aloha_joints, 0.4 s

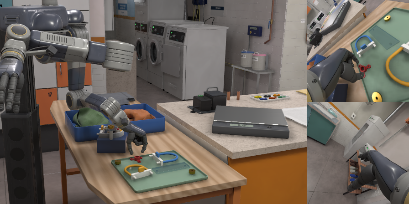R joints 36 90 76 123 -43 -85 -75, 83 -629 424, 0 -34 -94, 14 -93 34, 96, tips 15 -12 123, 21 106 124, 4 106 125, -13 107 122, -28 104 102. L joints -31 3 -21 89 -35 -83 78, 374 13 48, 0 0 -100, -91 -41 0, 21, tips 15 -22 125, 15 -72 125, 6 -44 74, -10 -40 66, -21 -39 60. Torso joints 706. Base. Camera 451 -1596 699, 0 97 -26, 100 1 1
[-0.538, 0.045, -0.375, 1.560, -0.616, -1.452, 1.367, 0.22, 0.015, -0.022, 0.125, 0.015, -0.072, 0.125, 0.006, -0.044, 0.074, -0.010, -0.040, 0.066, -0.021, -0.039, 0.060, 0.637, 1.573, 1.318, 2.147, -0.758, -1.491, -1.316, 1.00, 0.015, -0.012, 0.123, 0.021, 0.106, 0.124, 0.004, 0.106, 0.125, -0.013, 0.107, 0.122, -0.028, 0.104, 0.102, 0.706, 0.000, 0.000, 0.000]

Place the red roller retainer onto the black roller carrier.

[-0.534, 0.039, -0.373, 1.515, -0.621, -1.406, 1.389, 0.22, 0.015, -0.022, 0.125, 0.014, -0.073, 0.126, 0.006, -0.043, 0.074, -0.010, -0.040, 0.066, -0.021, -0.039, 0.060, 0.637, 1.573, 1.318, 2.147, -0.758, -1.491, -1.316, 1.00, 0.015, -0.012, 0.123, 0.021, 0.106, 0.124, 0.004, 0.106, 0.125, -0.013, 0.107, 0.122, -0.028, 0.104, 0.102, 0.706, 0.000, 0.000, 0.000]
